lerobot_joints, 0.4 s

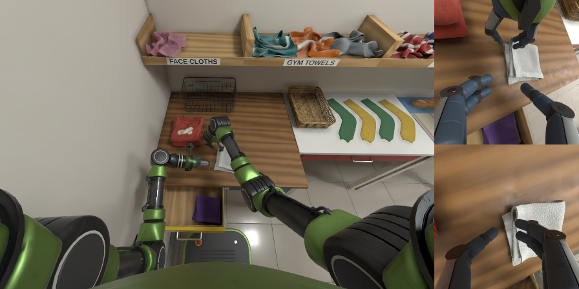R joints -22 26 68 20 -76 125, 603 2 824, -1 -23 -97, -26 -94 23, 28, tips 0 -23 145, 12 22 147, -12 22 147. L joints 3 -7 106 68 -92 66, 485 70 882, 41 -47 -78, -36 -87 34, 46, tips 0 32 145, 12 -31 147, -12 -31 146. Torso joints 647. Base. Head 0 57. Camera 104 1 1639, 54 0 -84, 0 -100 0
{"right_j1.pos": -22.4, "right_j2.pos": 26.5, "right_j3.pos": 67.8, "right_j4.pos": 20.0, "right_j5.pos": -75.8, "right_j6.pos": 124.6, "right_grip.pos": 22, "right_thumb_x.pos": 0.0, "right_thumb_y.pos": -22.6, "right_thumb_z.pos": 145.0, "right_index_x.pos": 11.5, "right_index_y.pos": 22.1, "right_index_z.pos": 146.5, "right_middle_x.pos": -11.5, "right_middle_y.pos": 22.1, "right_middle_z.pos": 146.5, "left_j1.pos": 2.7, "left_j2.pos": -6.6, "left_j3.pos": 106.5, "left_j4.pos": 67.6, "left_j5.pos": -91.6, "left_j6.pos": 65.5, "left_grip.pos": 37, "left_thumb_x.pos": 0.0, "left_thumb_y.pos": 32.4, "left_thumb_z.pos": 145.4, "left_index_x.pos": 11.5, "left_index_y.pos": -31.2, "left_index_z.pos": 146.6, "left_middle_x.pos": -11.5, "left_middle_y.pos": -31.2, "left_middle_z.pos": 146.3, "t1.pos": 647.1, "forward.pos": 0.0, "left.pos": 0.0, "turn_left.pos": 0.0, "pan.pos": 0.0, "tilt.pos": 57.2}

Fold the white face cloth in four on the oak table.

{"right_j1.pos": -22.1, "right_j2.pos": 26.3, "right_j3.pos": 66.8, "right_j4.pos": 21.8, "right_j5.pos": -74.0, "right_j6.pos": 123.6, "right_grip.pos": 22, "right_thumb_x.pos": 0.0, "right_thumb_y.pos": -22.9, "right_thumb_z.pos": 145.1, "right_index_x.pos": 11.5, "right_index_y.pos": 22.4, "right_index_z.pos": 146.6, "right_middle_x.pos": -11.5, "right_middle_y.pos": 22.5, "right_middle_z.pos": 146.6, "left_j1.pos": 4.0, "left_j2.pos": -8.2, "left_j3.pos": 109.0, "left_j4.pos": 67.1, "left_j5.pos": -91.4, "left_j6.pos": 66.2, "left_grip.pos": 37, "left_thumb_x.pos": 0.0, "left_thumb_y.pos": 32.1, "left_thumb_z.pos": 145.3, "left_index_x.pos": 11.5, "left_index_y.pos": -30.8, "left_index_z.pos": 146.6, "left_middle_x.pos": -11.5, "left_middle_y.pos": -31.6, "left_middle_z.pos": 146.5, "t1.pos": 647.1, "forward.pos": 0.1, "left.pos": 0.0, "turn_left.pos": 0.0, "pan.pos": 0.0, "tilt.pos": 57.2}
